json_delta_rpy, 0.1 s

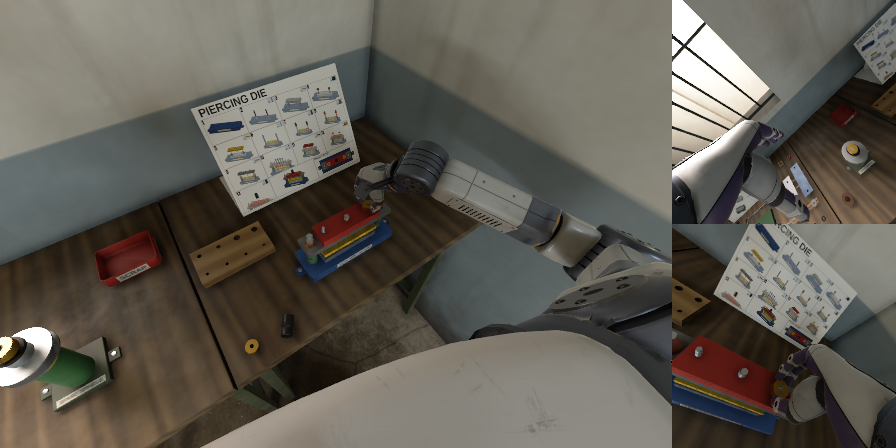R 501 -286 986, 2 1 -100, 100 5 2, 20, tips 15 29 124, 24 64 125, 6 64 126, -9 40 59, -21 40 54. L 358 515 1380, 0 0 -100, -100 0 0, 96, tips 15 12 123, 21 -106 124, 4 -106 125, -13 -107 122, -28 -104 102. Base. Head -24 53. Camera 118 -30 1513, 55 -24 -80, -41 -91 0

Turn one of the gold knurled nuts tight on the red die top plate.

{"right": {"rotation": {"roll": 0.1, "pitch": -0.1, "yaw": -3.4}, "grip": 0.05, "thumb": {"thumb_x": 0.1, "thumb_y": 0.9, "thumb_z": 0.0}, "little": {"little_x": -0.2, "little_y": 0.6, "little_z": -1.3}}}
